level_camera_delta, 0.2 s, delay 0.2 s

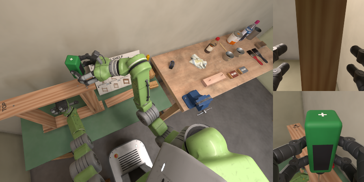R -189 442 293, -94 32 9, 8 -5 100, 34, tips 19 -21 144, 18 30 147, -18 29 147, -18 -21 143. L -372 669 249, 1 -100 1, -42 0 91, 105, tips 18 60 147, 18 -60 147, -18 -60 147, -18 60 147. Base. Camera 1035, 10 90 43, 99 -11 0

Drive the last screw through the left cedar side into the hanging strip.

R494521507497501498485t500538477i500441459m500442460r500549468 L499501502500500500499t500500500i500500500m500500500r500500500 B500500500
